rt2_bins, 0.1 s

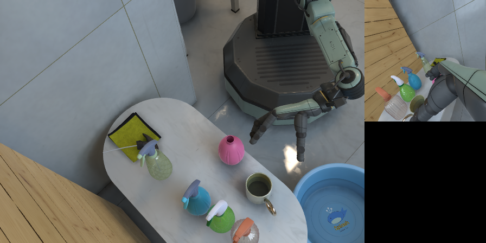R 624 -136 607, 77 -37 -53, -43 -90 0, 115, tips 19 -13 148, 27 125 149, 5 126 150, -16 126 145. Camera 1041 -250 1607, -45 -14 -88, -2 99 -15

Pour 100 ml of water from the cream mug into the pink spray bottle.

0 128 128 121 128 128 128 0 128 128 128 128 128 128 128 128 128 128 128 128
